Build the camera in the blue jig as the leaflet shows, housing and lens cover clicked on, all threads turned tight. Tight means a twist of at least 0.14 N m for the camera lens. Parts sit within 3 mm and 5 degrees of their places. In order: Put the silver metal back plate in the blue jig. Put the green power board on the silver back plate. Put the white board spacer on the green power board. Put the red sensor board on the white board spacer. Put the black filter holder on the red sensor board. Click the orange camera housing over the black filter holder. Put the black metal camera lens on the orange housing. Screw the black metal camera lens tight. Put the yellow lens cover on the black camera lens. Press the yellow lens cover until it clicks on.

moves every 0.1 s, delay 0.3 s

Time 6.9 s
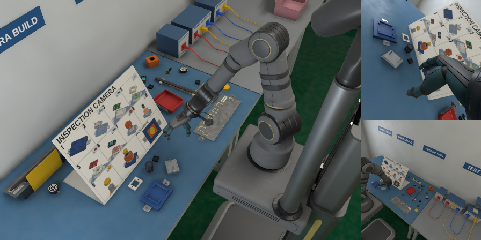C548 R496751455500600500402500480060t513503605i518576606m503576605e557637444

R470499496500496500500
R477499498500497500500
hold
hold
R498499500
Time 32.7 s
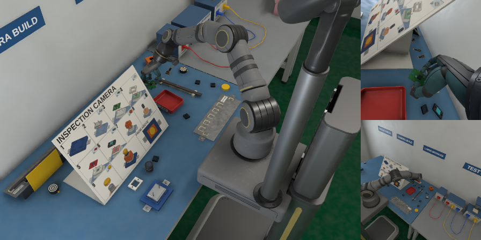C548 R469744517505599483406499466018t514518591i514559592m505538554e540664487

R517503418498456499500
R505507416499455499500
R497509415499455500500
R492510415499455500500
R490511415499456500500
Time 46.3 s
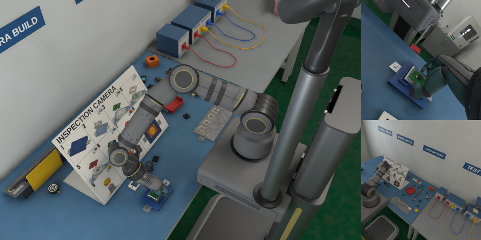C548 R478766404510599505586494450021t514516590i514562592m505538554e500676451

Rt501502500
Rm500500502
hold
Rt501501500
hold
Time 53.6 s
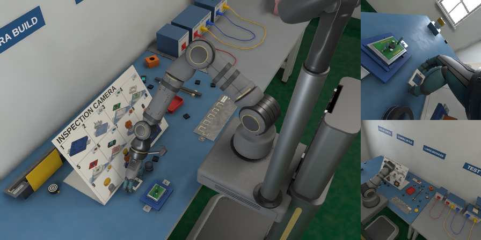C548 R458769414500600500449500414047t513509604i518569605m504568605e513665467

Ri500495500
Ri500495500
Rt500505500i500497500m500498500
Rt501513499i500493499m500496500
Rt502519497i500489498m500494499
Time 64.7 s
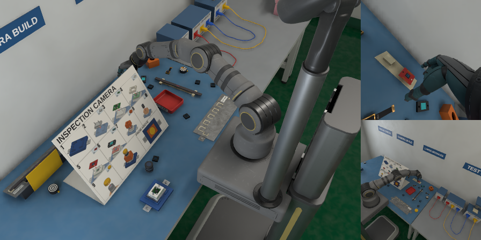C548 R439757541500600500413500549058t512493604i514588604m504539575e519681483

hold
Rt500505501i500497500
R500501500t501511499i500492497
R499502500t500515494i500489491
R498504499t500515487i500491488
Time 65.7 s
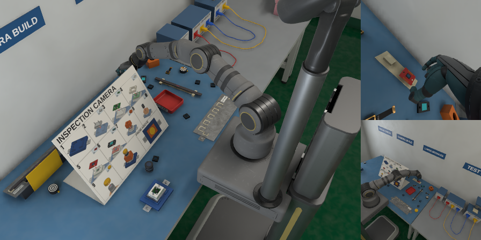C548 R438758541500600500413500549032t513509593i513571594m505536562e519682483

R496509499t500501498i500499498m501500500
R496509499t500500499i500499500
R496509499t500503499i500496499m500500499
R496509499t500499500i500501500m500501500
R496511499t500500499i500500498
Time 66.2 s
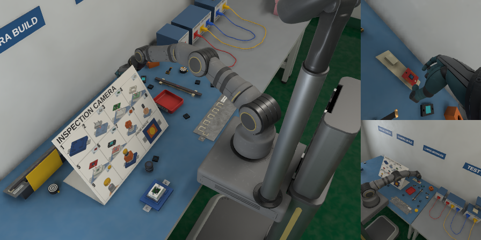C548 R437761540500600500413500549028t513511592i513568593m505536562e517686483

R497514499m500500501
R498516499i500500499
R499515499
R499511499
hold
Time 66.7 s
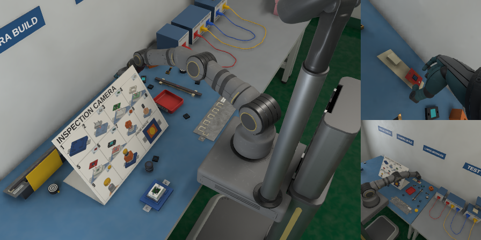C548 R435765540500600500413500549029t513511591i513568591m505537562e516690483

R500502500
hold
hold
Rt501505500i501495500
hold
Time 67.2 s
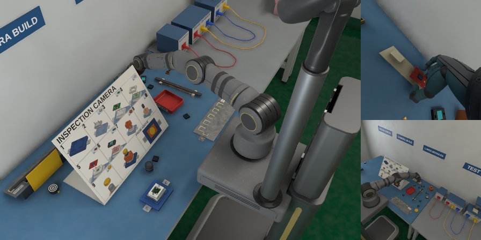C548 R435769540500600500413500549028t513511590i513568591m505537563e515694483

Ri500495500
Ri500495500
Rt500502500i501495500
Ri501495500
Rt500502500i501495500
Rt500499500i500499500
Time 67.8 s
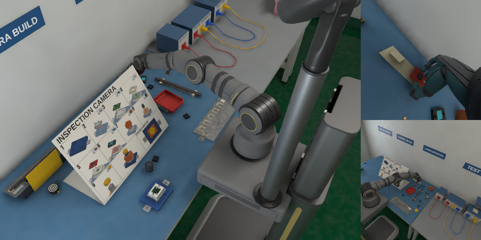C548 R435769540500600500413500549020t514516590i514561591m505537563e515694483

Rt500502499i500498499m500500498
Rt500503499i500497499m500500497
Rt500505499i500496499
Rt500504499m500500497
Ri501495498
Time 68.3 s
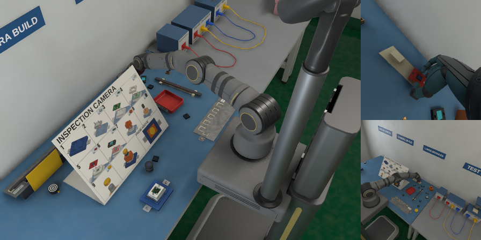C548 R435769540500600500413500549018t514517591i514559592m505537562e515694483

Rm500500497
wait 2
R500492500m500500498
R501482500500499500500
R508468498500493500500
R517459494500485500500
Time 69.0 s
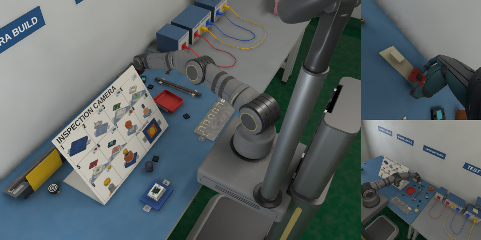C548 R435769540500600500413500549018t514517591i514559592m505537557e515694483

R532458488499476500500
R544461482499470500500
R555466477500465500500
R561469473500462500500
R565472468500459500500
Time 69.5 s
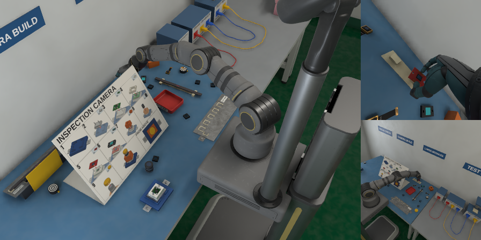C548 R438759538500600500408500539018t514517591i514559592m505537555e521683485

R567474463499458500500
R565477456499457500500e561480503
R561480449499457500500
R554484441499457500500
R546488434499456500500
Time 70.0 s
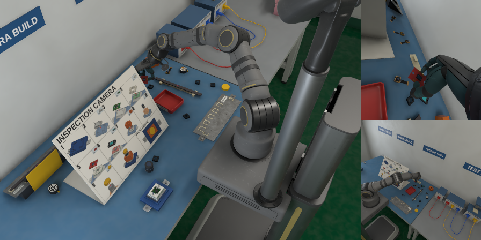C548 R461747529500600501400500492018t514517591i514559592m505537555e544668491

R536492428499457499500
R528496424499456499500
R518500421499457499500
R511504419499457499500
R504507418499457500500
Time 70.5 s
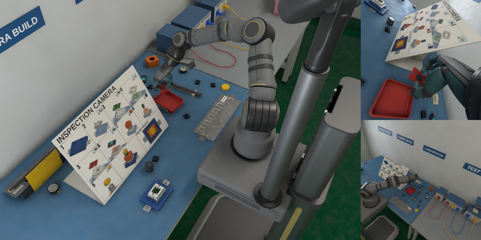C548 R481741507499600501420500440018t514517591i514559592m505537555e561661489

R499509418499457500500
R496509419499457500500
R494510419499458499500
R493510419500458499500
R493510419500458500500
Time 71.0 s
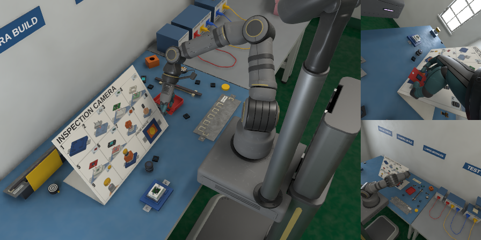C548 R485743477500600501464500407018t514517591i514559592m505537555e559659488

R493510419499458500500
R492510419499458500500
R491511419499458500500
R491511420500458500500
R490513420500458500500
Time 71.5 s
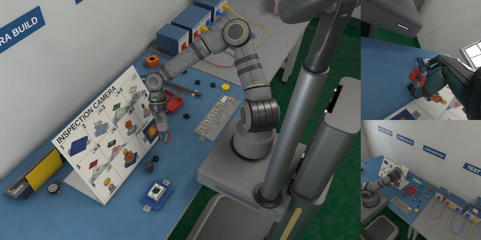C548 R483747446500600500519500402018t514517591i514559592m505537555e541662486

R490515423500459500500
R492520436500464500500
R494523454500471501500
R497519474500481501500
hold
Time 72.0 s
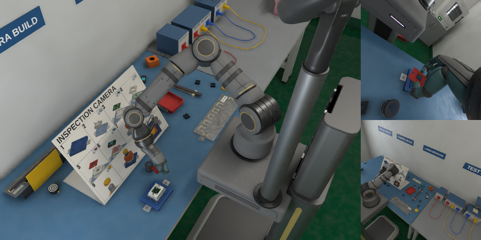C548 R479751415501600500568500427018t514517591i514559592m505537555e515670474

R500505496
hold
hold
hold
hold
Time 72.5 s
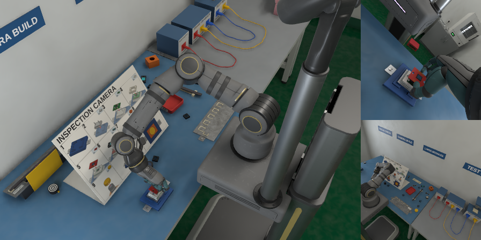C548 R478758403500600501585500447018t514517591i514559592m505537555e505677463

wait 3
R499500501502500495500
R498501502504500492500
R498501501505500491500
R499501501
hold
hold
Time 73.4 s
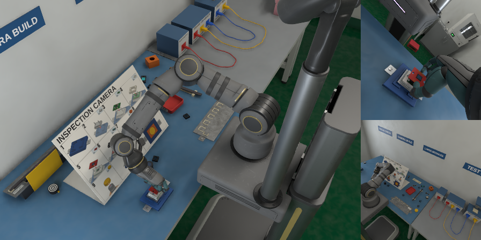C548 R478758403503600502585498447018t514517591i514559592m505537555e504678462

hold
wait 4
R501503501
R501507501
R501513501
R500515501
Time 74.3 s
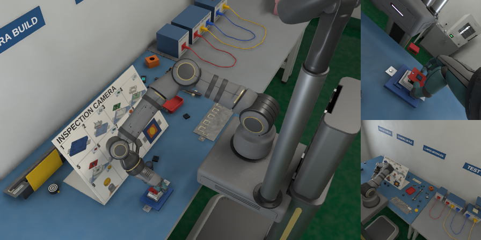C548 R477758404508600505585496447018t514517591i514559592m505537555e502679460

R500513501
hold
hold
hold
Rt499502499i501496499m500501499
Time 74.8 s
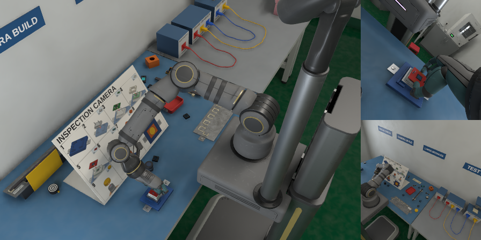C548 R478763404508600505585496447018t514517591i514559592m505537555e501682460

Rt500501500i500498500m500500499
Rt500499500i500501500m500499500
Rt500498500m500499501
Rt500497500i500502499
Rt500496501i500503500
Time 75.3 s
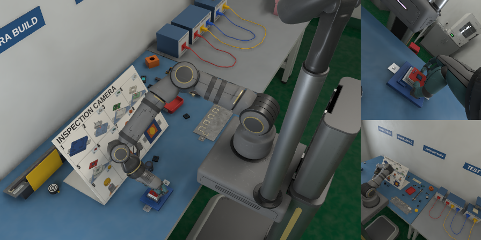C548 R477763404508600505585496447018t514518591i514560592m505537554e501682460

Rt499493501i499507500m500500501
Rt498494500m500500504
Rt499498500m500500505
Rm500500505
Rt500501500
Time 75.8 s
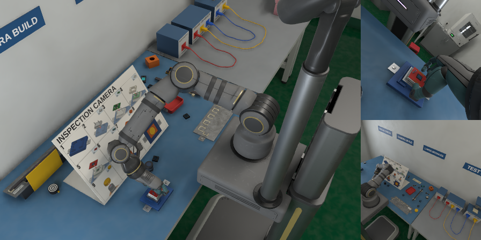C548 R478763404508600505585496447026t514512591i514565592m505536556e501682459

Rm500501502
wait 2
R501490501
R501480502
R500466511499506501500e513482516
R500458523499514501500
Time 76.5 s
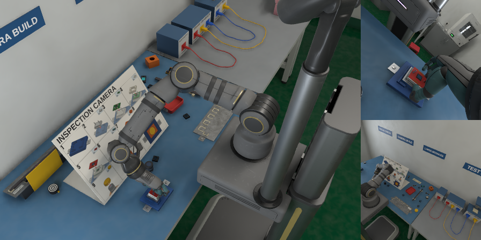C548 R478763404508600505585496447028t513511591i513567592m505537562e501682459

R499462544499524501500
R499473563500532501500
R499485576500537501500
R499492583500540501500
R501495585500540501500
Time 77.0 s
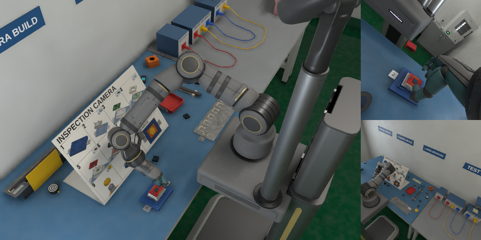C548 R477752409507600504579496438028t513511591i513567592m505537562e507675466

R502496585500540501500
R505494585500540501500
R507492585500540501500
R510489584500541501500
R512486583501541501500
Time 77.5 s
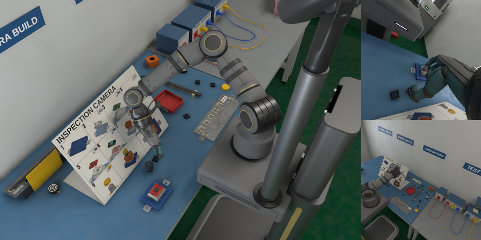C548 R477748438507600500539497408028t513511591i513567592m505537562e527668483

R515483581501541501500
R518480581501540501500
R519479580501540501500
R519480580501540501500
R515485581502540501500e529498500
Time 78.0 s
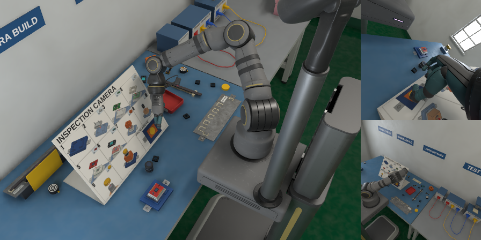C548 R480744470504600497486497401028t513511591i513567592m505537562e547663489

R509491582502540500500
R502499583502540500500
R496507583502540500500
R488515581502540500500
R482522578502541500500
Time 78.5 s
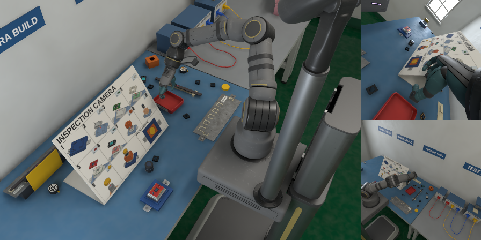C548 R485737501501600497438498421028t513511591i513567592m505537562e561660489

R477528575502541500500
R474532571502540500500
R475530561503534500500
R479525548502527500500
R485516530502518500500
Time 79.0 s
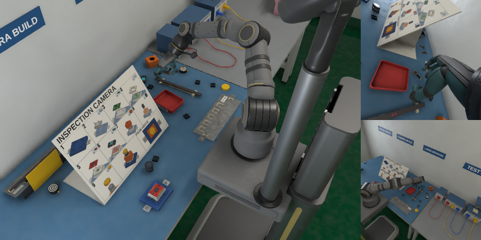C548 R481743531500600498407499464028t513511591i513567592m505537562e557669494

hold
hold
R498501501
hold
hold
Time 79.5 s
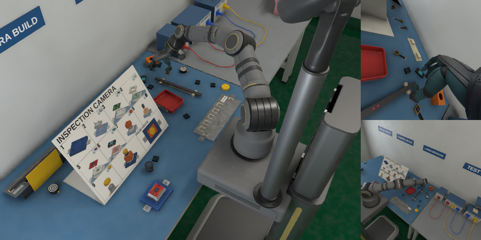C548 R474751549500600499400500498028t513511591i513567592m505537562e548678496

R500500500
hold
B504500500
B517500500
B533500500
B544500500
B544500500
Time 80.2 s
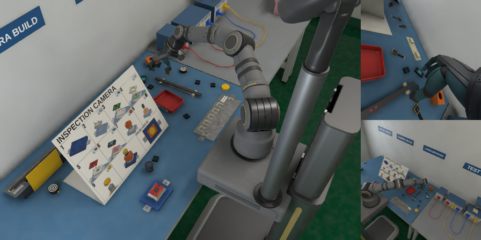C548 R474752549500600500400500499028t513511591i513567592m505537562e547679497

B535500500
B518500500
hold
hold
hold
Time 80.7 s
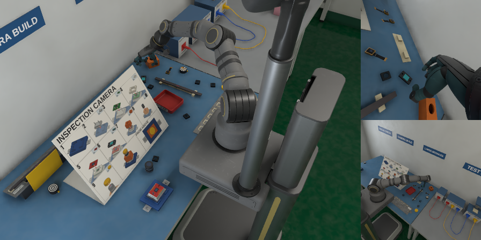C548 R457752559500600500400500499028t513511591i513567592m505537562e532679506

hold
hold
hold
hold
hold
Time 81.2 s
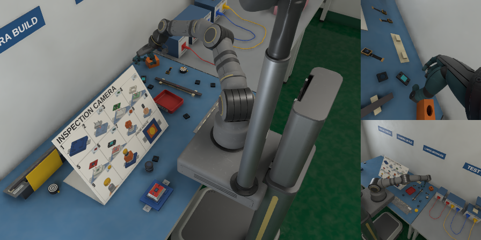C548 R457752559500600500400500499028t513511591i513567592m505537562e531679507

hold
Ri500501501m500500501
Rt501497506i500505507m499500510
Rt502489512i502513512m499510528
Rt501482512i503517511m498535540
Rt499483506i504513505m499546532
Rt499489501i502505501m499542514
Rt499494499i502502499
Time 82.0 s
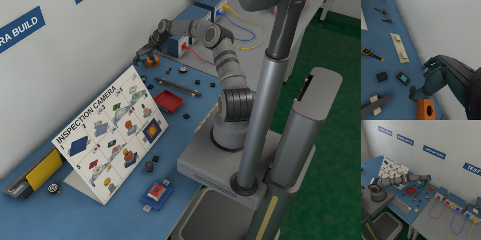C548 R457752559500600500400500499042t514505600i514578602m504540582e531679507

Rm500511499
hold
hold
R499502499t500507501i500499500m500497500
R499505499t500513501i500494500m500491500
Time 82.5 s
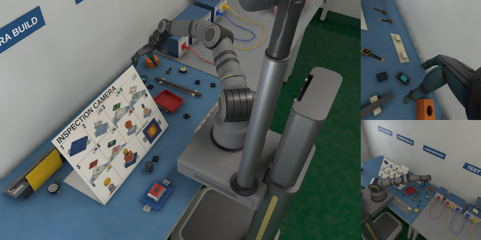C548 R457752559500600500400500499081t513489603i517585605m503589605e531679507

R497510498t500516501i500491500m500488500
R497513497t500513500m500488500
R496516496t500513500i500492499m500488500
R496517496t500507500i500491499m500488500
R495517496t500506500i500491500m500495500
R495517496i500495500m500495500
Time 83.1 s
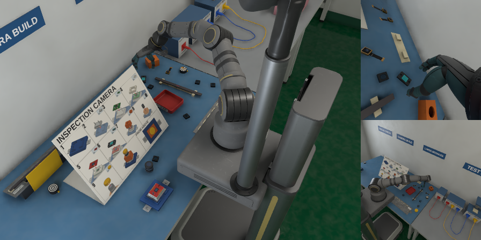C548 R456754559500600500400500499060t513505604i517576606m503578605e530680507

R495517496i500499500m500499500
R495518496t500506500i500497500m500497500
R496519496t499500500i500499500m500499500
R496519497t500504500i500496500m500498500
R498519498t500498500i501500500m500499500
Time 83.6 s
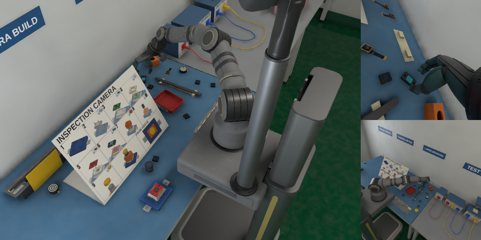C548 R455760557500600500400500499040t513514604i517566605m503567605e529683507

R499516499t500498500
R500511499i500501500
hold
hold
R500501500
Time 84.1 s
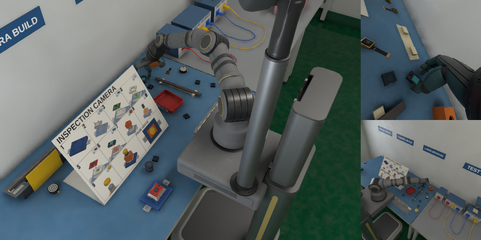C548 R454768556500600500400500499037t513515605i518564605m504565605e528687508

hold
Ri500501500
Rt500503500i500497500m500497500
Rt500505500i500495500m500495500
hold
Rt500505500i500495500m500495500
Rt500505500i500495500m500495500
Rt500505500i500495500m500495500
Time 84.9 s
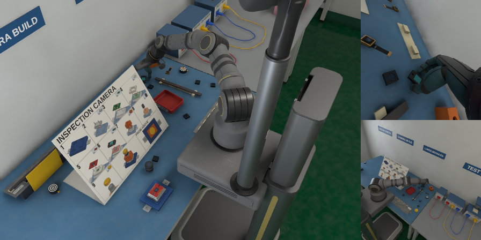C548 R453769556500600500400500499035t513515605i518563605m504562605e528688508

Rt500505500i500494500m500495500
Rt500505500i500494500m500495500
Rt500501500i500494500m500499500
Rt500502499i500497499
R500502500t501509498i500495498m500497499
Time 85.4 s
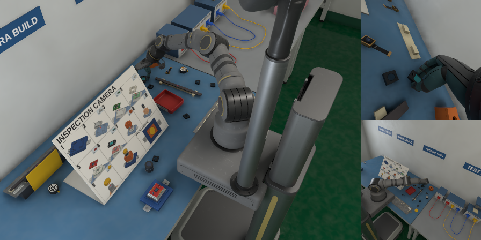C548 R453769556500600500400500499023t513520605i518557606m504555605e527688508

Rt501516496i500491497m500495498
Rt502521494i499488496m500493497
hold
hold
R499493500
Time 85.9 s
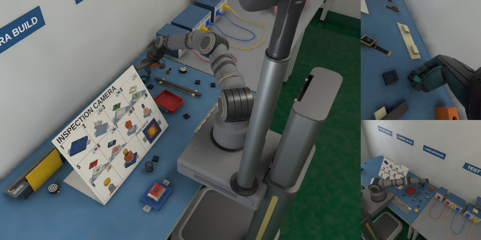C548 R454769556500600500400500499020t513521605i518554605m503554605e527688508

R501483497500498500500
R509471486500490500500
R520463471500481500500
R531466454500472500500
R539474443500466500500
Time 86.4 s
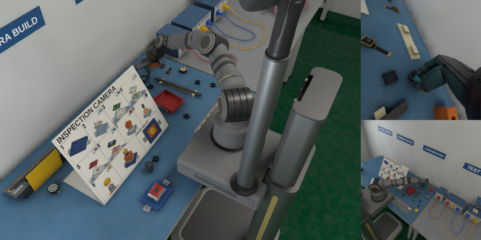C548 R453768556500600500400500498019t513522605i517553605m503553605e528687508

R544482435500464500500
R546488432500463500500
R546491430499462500500
R546492429499462500500
R544493428499462499500
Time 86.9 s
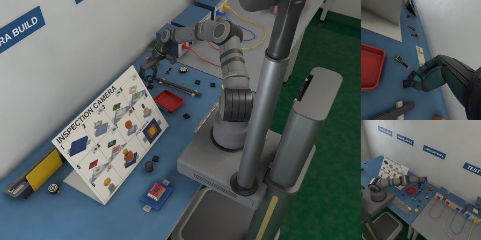C548 R464757541500600501406500467019t513522605i517553605m503553605e540674506

R542493427499462499500
R538494425499462499500
R534494423499462499500e514481484
R525495421499462499500t501519494
R515496420499462499500
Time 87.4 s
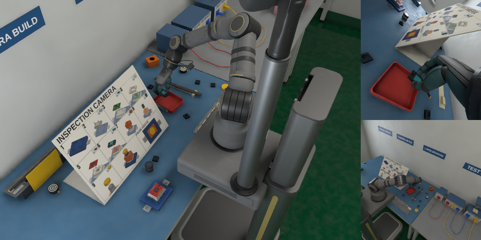C548 R481753514500600501432501426019t513522605i517553605m503553605e552664500

R498497421499463500500
R484498422499463500500
R476498423499463500500
R476499422499463500500
R480498420499463500500
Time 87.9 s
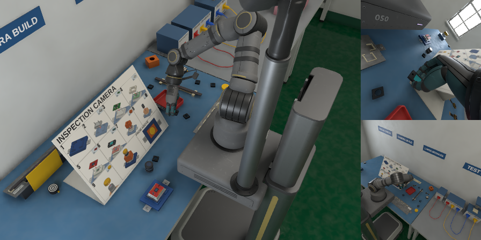C548 R490752485500600501475501403019t513522605i517553605m503553605e553657496

R484498419500463500500
R487497418500463500500
R490497417500463500500
R493497417499463500500
R494497417499463500500
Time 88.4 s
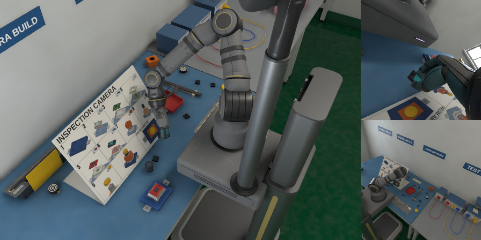C548 R482751455500600500523500403019t513522605i517553605m503553605e534658497

R495499417499463500500
R496502419499464500500
R497509432500469500500
R499514448500475500500
R500512469500484500500
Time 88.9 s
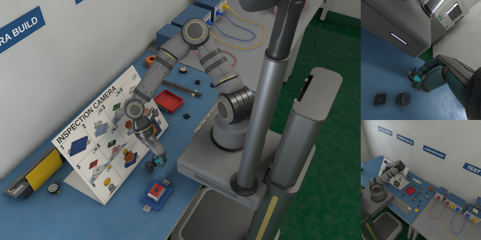C548 R479750424500600500566500425019t513522605i517553605m503553605e507662487

hold
R500503495
R500501499499499501500
R500500500
hold
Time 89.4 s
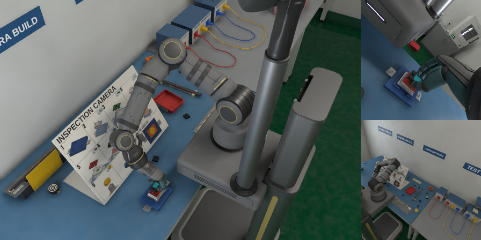C548 R478754404501600501586500450019t513522605i517553605m503553605e490669473

hold
hold
hold
Rt500519494
hold
hold
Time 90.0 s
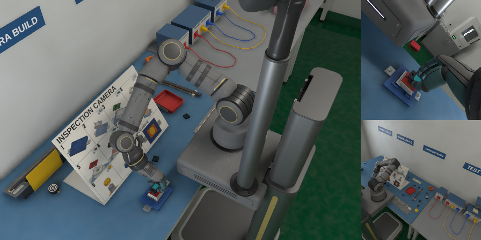C548 R478754404500600500587500450019t513522605i517553605m503553605e490670472

hold
R501503502500499500500
R501508503
R501513503
R501516502500499500500
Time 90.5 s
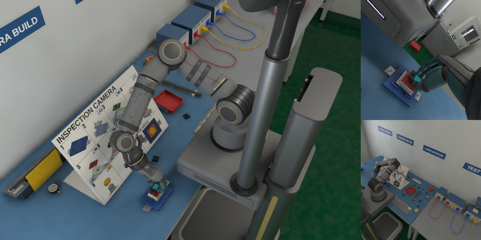C548 R478754404500600500587500450019t511522604i517553605m503554605e490670472

hold
R500507501
hold
hold
hold
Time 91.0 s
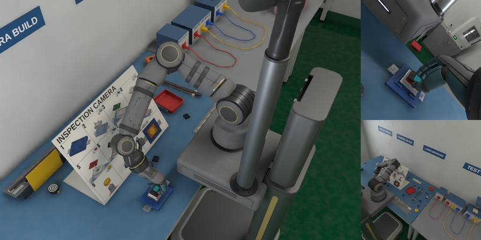C548 R478759404500600500588500452019t511522604i517553605m503554605e489672472

Rt502514496i500492497m500495498
Rt501505499i500497499m500498499
Rt500499500i500501500m500501500
Rt500499500i500501500m500501500
Rt500499500i500502500m500502500
Rt500498500i500502500m500503500
